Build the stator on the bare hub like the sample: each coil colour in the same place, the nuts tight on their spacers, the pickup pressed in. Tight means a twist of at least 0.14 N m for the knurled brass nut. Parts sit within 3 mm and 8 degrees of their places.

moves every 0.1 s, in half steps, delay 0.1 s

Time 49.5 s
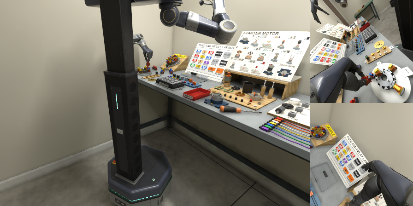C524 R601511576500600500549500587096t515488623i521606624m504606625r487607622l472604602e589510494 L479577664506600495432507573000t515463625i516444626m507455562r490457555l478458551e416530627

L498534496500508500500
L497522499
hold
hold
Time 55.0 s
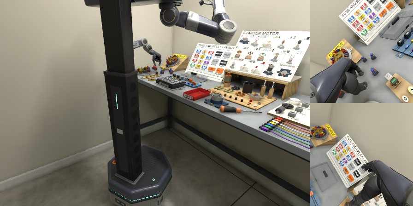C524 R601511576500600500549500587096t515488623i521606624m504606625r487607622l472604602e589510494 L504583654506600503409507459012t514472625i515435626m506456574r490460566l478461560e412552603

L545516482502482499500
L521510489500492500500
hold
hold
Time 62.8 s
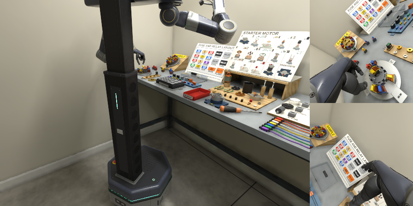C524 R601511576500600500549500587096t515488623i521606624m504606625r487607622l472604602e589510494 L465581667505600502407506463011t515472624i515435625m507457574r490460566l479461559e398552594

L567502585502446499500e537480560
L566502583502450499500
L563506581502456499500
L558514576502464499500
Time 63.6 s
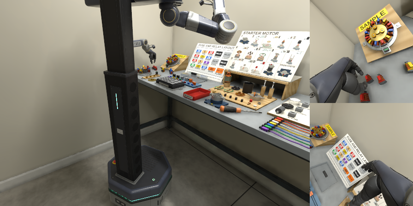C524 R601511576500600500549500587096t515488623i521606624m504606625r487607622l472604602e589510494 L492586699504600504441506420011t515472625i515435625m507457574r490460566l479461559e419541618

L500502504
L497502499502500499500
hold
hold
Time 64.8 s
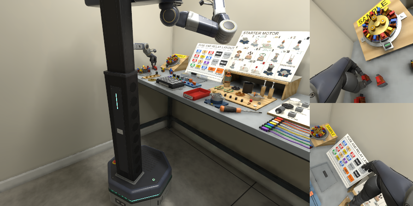C524 R601511576500600500549500587096t515488623i521606624m504606625r487607622l472604602e589510494 L492594702504600506442507419004t515467625i515438625m507457574r490460566l479461559e424541619

Lt500499500i500501500
Lt500496498i500504498m500500499
Lt501492497i501508497m500500497r500500497l500500497
Ll501500497
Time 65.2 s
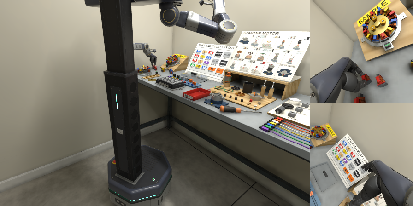C524 R601511576500600500549500587096t515488623i521606624m504606625r487607622l472604602e589510494 L492594702504600506442507419002t515465624i516440625m507456574r490460566l479461559e424541619

L498486496m500500497r500500497
L498470496m500500497r500500497l501499498e491490509
L497442499m500500497l500500498
L496418496500498500500m500500497r500500497l500500498
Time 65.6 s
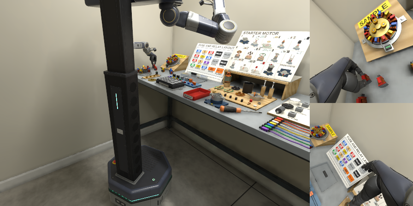C524 R601511576500600500549500587096t515488623i521606624m504606625r487607622l472604602e589510494 L492590701504600506442507419002t515465624i516440625m507456570r490460562l479460556e422541619

L491424469500482500500m500500497r500500497l500500498
L482446437500460500500
L477472418500446500500m500500497r500499498l500499498
L472490409500440500500
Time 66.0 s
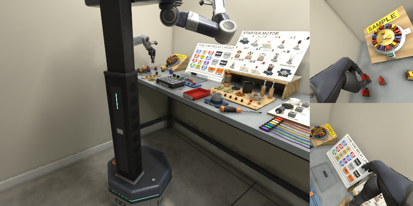C524 R601511576500600500549500587096t515488623i521606624m504606625r487607622l472604602e589510494 L491577695503600506455507411002t515465624i516440625m507456567r491460559l479460553e419543617

L472500404500436500500e509540451
L472500404498436501500m500499498r499499499l500499499
L472500404498436501500
L472502404498436501500
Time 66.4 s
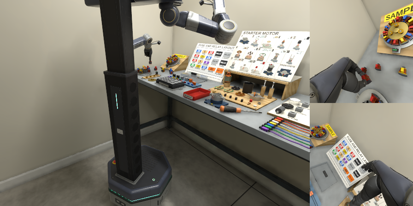C524 R601511576500600500549500587096t515488623i521606624m504606625r487607622l472604602e589510494 L484575672500600507507507401002t515465624i516440625m507455564r490459557l478459552e420552606

L471502402498436501500r500499499l500500499
L472502404498438501500
L479518421499450503500e520510481
L483536444499464503500
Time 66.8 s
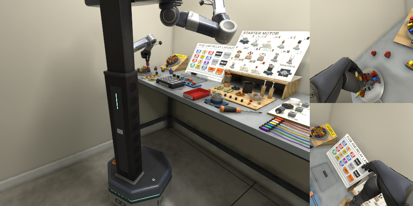C524 R601511576500600500549500587096t515488623i521606624m504606625r487607622l472604602e589510494 L478575654498600507547507412002t515465624i516440625m507455563r490458556l478458551e426557597

L488542468498478501500
L494538487
L496524497498500501500
hold
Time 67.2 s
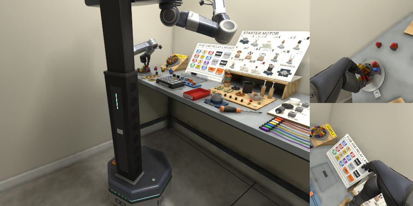C524 R601511576500600500549500587096t515488623i521606624m504606625r487607622l472604602e589510494 L476584646496600506562507422002t515465624i516440625m507455563r490458556l478458551e427559592

hold
hold
L499500498
L501502497498500501500
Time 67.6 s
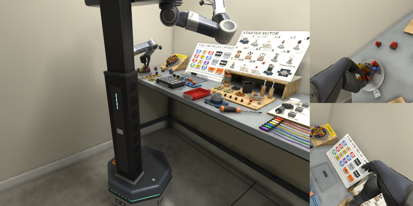C524 R601511576500600500549500587096t515488623i521606624m504606625r487607622l472604602e589510494 L476584646496600506562507422002t515465624i516440625m507455563r490458556l478458551e427559592

L501502497
L499502498
L497504499
L497504499
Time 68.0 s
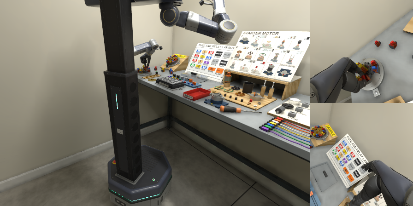C524 R601511576500600500549500587096t515488623i521606624m504606625r487607622l472604602e589510494 L477585646495600505562507422002t515465624i516440625m507455563r490458556l478458551e427559592

L497506499
L497508499
L497510499
L496510497
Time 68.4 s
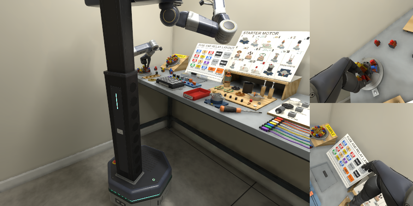C524 R601511576500600500549500587096t515488623i521606624m504606625r487607622l472604602e589510494 L477587646495600505562507422002t515465624i516440625m507455563r490458556l478458551e427560592

L496510497
L497510499
L497510499
L497510499
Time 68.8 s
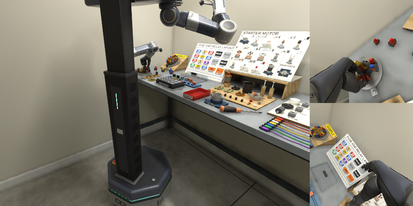C524 R601511576500600500549500587096t515488623i521606624m504606625r487607622l472604602e589510494 L477589645495600505562507422002t515465624i516440625m507455563r490458556l478458551e427560590

L497506499
L497502499
hold
hold
Lt501494499i501505499r500499500
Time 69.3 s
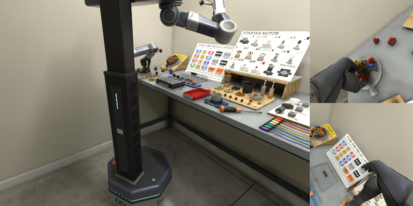C524 R601511576500600500549500587096t515488623i521606624m504606625r487607622l472604602e589510494 L477591645495600505562507422002t515465624i516440625m507455563r490458556l478458551e426560590

Lt500498500i500501500r500499500
Lt500501500i500499500r500501500
Lt500503500i500498500r500501500
hold
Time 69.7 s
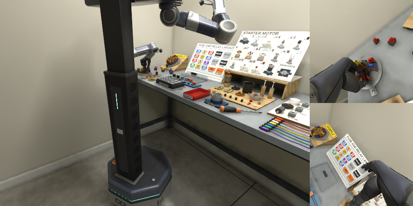C524 R601511576500600500549500587096t515488623i521606624m504606625r487607622l472604602e589510494 L477591645495600505562507422004t515466625i516439625m507455563r490458556l478458551e426560590

hold
L497496499i500501500m500500501
L497482499m500499504r500502503l500501501
L496464502499500498500m499500505r500501506l501502505
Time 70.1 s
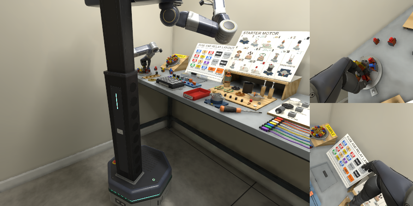C524 R601511576500600500549500587096t515488623i521606624m504606625r487607622l472604602e589510494 L477590645495600505562507422007t515468625i516438625m507455563r490458556l478458551e426560590

L489448510492504493500t500501500l500501504
L479446521483506484500m500503505r500500504l500501503
L469468536475510472500i500499500m500502504l501501504e478492518
L459490547468514467500m500500505r500500502l501501504
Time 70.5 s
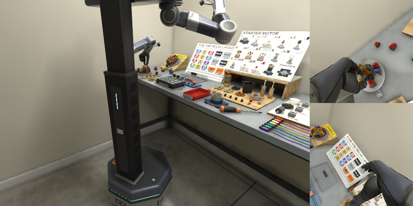C524 R601511576500600500549500587096t515488623i521606624m504606625r487607622l472604602e589510494 L475581648502600498560498420006t515469625i516438625m506456569r490460562l478460555e426559593

L454502552465514462500m500500502r500500502
L460504549468514462500m500500502r500500502
L469502536476510470500m500500502r500500502l500500501
L480498523485506479500
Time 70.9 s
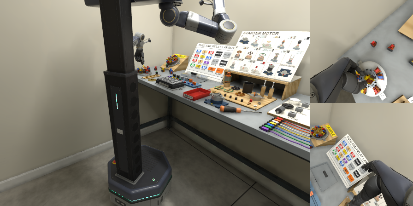C524 R601511576500600500549500587096t515488623i521606624m504606625r487607622l472604602e589510494 L467580659529591470544459420007t515469625i516437625m506457573r490460565l479461559e420557596

L489498510495504489500
hold
L498500496500500500500
hold
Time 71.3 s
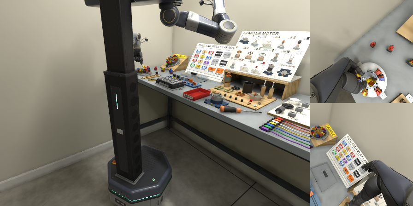C524 R601511576500600500549500587096t515488623i521606624m504606625r487607622l472604602e589510494 L465579661534587465539453421007t515469624i516437625m506457575r490460566l479461559e419556598

L501502497
L505512493501500502500
L510522488500502504500
L511526486
L509524487502500504500t500495500i500505500
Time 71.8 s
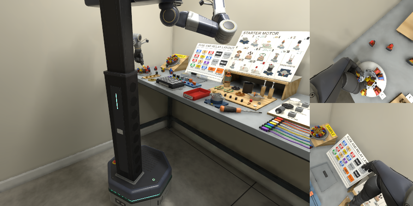C524 R601511576500600500549500587096t515488623i521606624m504606625r487607622l472604602e589510494 L466581660533587465539453421007t515469624i516437625m506457575r490460566l479461559e420557597

L504514491
Lt500495500i500505500
Lt500495500i501505500
Lt500499500i501505500
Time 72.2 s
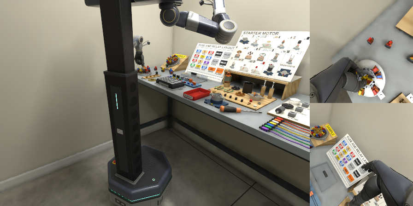C524 R601511576500600500549500587096t515488623i521606624m504606625r487607622l472604602e589510494 L468586658531588465540454421001t515465625i516441625m506457575r490460566l479461559e420558595

Lt500499500i500503500
Lt500494498i500505498m500500499r500500499
Lt501489496i501508496m500500497r500500497l501500497
L499496498
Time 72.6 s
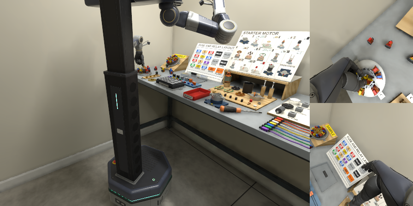C524 R601511576500600500549500587096t515488623i521606624m504606625r487607622l472604602e589510494 L468586658531588465540454421000t515464625i516444626m506457574r490460566l479461559e420558595

L497480499t501489497i502509497m500500497r500500497
L498464501502504499500t501490497m500500497r500500497l501500497
L501458502511516495500m500500497
L501460502521530489500m500500497r500500497
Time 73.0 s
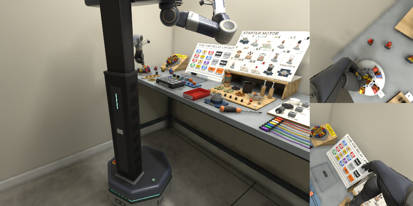C524 R601511576500600500549500587096t515488623i521606624m504606625r487607622l472604602e589510494 L468583658531588465540455420000t515462624i516444625m506456571r490460562l479461557e420557596

L502476504530544488500t501491497m500500497r500500497l500500498
L503492505534554488500e481514458
L504498504534556488500m500500497r500499498l500499498
L504498507534556488500
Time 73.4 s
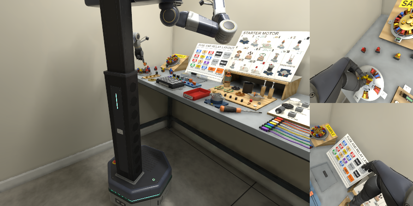C524 R601511576500600500549500587096t515488623i521606624m504606625r487607622l472604602e589510494 L469576659529592474508471405000t515462624i517444626m506456567r491460559l479461553e417560590

L504498507534558492500m500500497r499499499
L505500506533560495500
L505500506531560496500m500499498r499499499l500499499
L503500505531560496500
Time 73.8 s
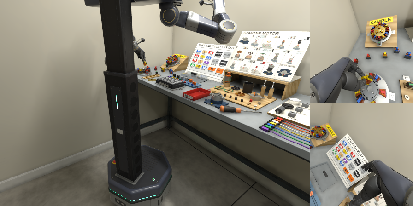C524 R601511576500600500549500587096t515488623i521606624m504606625r487607622l472604602e589510494 L471576661526595486463497407000t515462624i517444626m507456564r490459557l479460552e416562582

L503498505530560498500
L504498507530560501500r500499499l500499499
L504498507529562504500
L504500507527562504500e471480546
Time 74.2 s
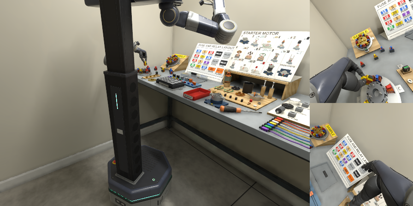C524 R601511576500600500549500587096t515488623i521606624m504606625r487607622l472604602e589510494 L472576664523597497426516435000t515462624i517444626m507455563r490458556l478459551e413561584

L505500506526562507500
L504498504525562510500
L504498504523564511500
L505502506521562512500
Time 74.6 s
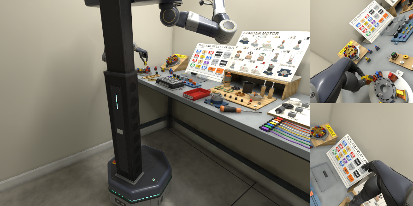C524 R601511576500600500549500587096t515488623i521606624m504606625r487607622l472604602e589510494 L473576666518598506404519480000t515462624i517444626m507455563r490458556l478458551e408556595

L505512506520558513500
L504522503514552511500
L500530500508538507500
L497532499504524504500
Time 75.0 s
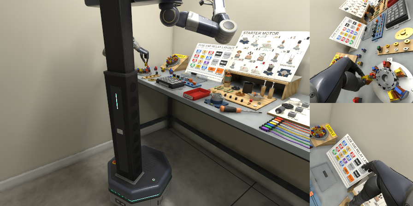C524 R601511576500600500549500587096t515488623i521606624m504606625r487607622l472604602e589510494 L474579667514598513404510526000t515462624i517444626m507455563r490458556l478458551e407549606

L499518498501512502500
hold
Lt502491497r500499500
hold
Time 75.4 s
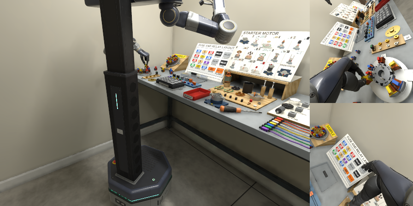C524 R601511576500600500549500587096t515488623i521606624m504606625r487607622l472604602e589510494 L474584667513598513408508538000t515462624i517444626m507455563r490458556l478458551e408547609

L497500499
L497502499500498500500
L496504500502496499500
hold
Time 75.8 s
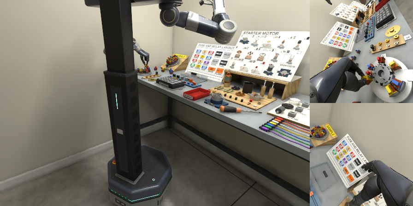C524 R601511576500600500549500587096t515488623i521606624m504606625r487607622l472604602e589510494 L474584668513598513407508537000t516462624i517444626m507455563r490457556l478458551e408548608

L499502498
L499504498
L498506496
L498508496
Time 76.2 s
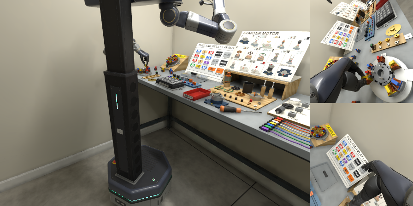C524 R601511576500600500549500587096t515488623i521606624m504606625r487607622l472604602e589510494 L474585668513598514407508536000t516462624i517444626m507455563r490457556l478458551e408548608

L499508498
L497510499
L497510499
L499510498
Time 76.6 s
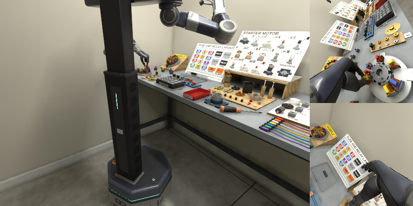C524 R601511576500600500549500587096t515488623i521606624m504606625r487607622l472604602e589510494 L474587668513598514407508536000t516462624i517444626m507455563r490457556l478458551e409549607

L499508498
L497508499
L497508499
L499504498
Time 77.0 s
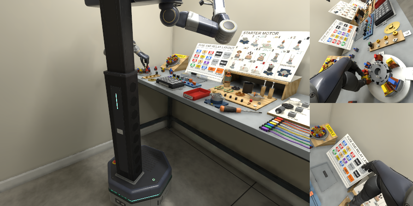C524 R601511576500600500549500587096t515488623i521606624m504606625r487607622l472604602e589510494 L474590668513598513407508536000t516462624i517444626m507455563r490457556l478458551e409549607

hold
hold
Lt502492498i500507498
Lt501497499i500503499
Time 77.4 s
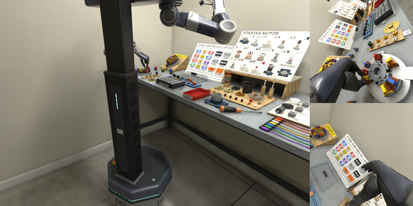C524 R601511576500600500549500587096t515488623i521606624m504606625r487607622l472604602e589510494 L474590668513598514407508536000t516462624i517444626m507455563r490457556l478458551e409549606

Lt500501500i500499500
Lt500502500i501498500
Lt500503500i500497500
hold
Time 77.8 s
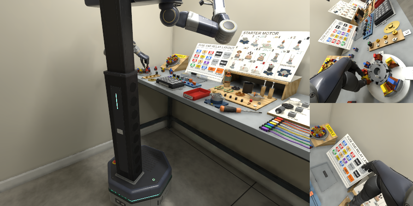C524 R601511576500600500549500587096t515488623i521606624m504606625r487607622l472604602e589510494 L474590668513598514407508536000t516464625i517443626m507455563r490457556l478458551e409549606

Lt500501500m500500502r500501501l500501501
Lr500500503l501503503
L497498499t500502500i499497500m500501507r500501504l500501504
L497482499t500506500i499494500m500501504r500503505l500501503
L502466499500498500500m500502505r500502506l500500505e492488511
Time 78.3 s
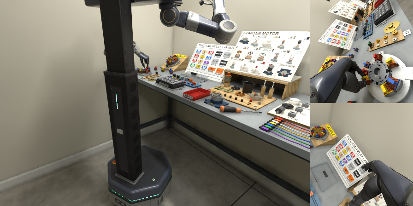C524 R601511576500600500549500587096t515488623i521606624m504606625r487607622l472604602e589510494 L474590668513598514407508536004t516466625i516440626m507456566r490458559l478461553e409549607

L530458498500482500500t499504500m500501504
L564460495499464503500r500499503l501500504
L592476492500452504500m500500502r500500502
L607490491504442503500m500499502
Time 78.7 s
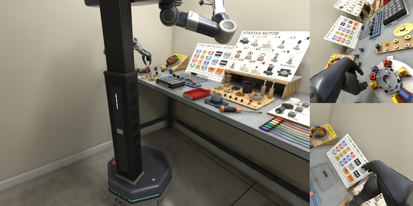C524 R601511576500600500549500587096t515488623i521606624m504606625r487607622l472604602e589510494 L481582667510598515403507522011t515472625i516434626m507458572r490459565l478461558e410549607

L612498491505438502500
L613500493507438501500
L610502492509444500500m499500501
L606506492509450500500
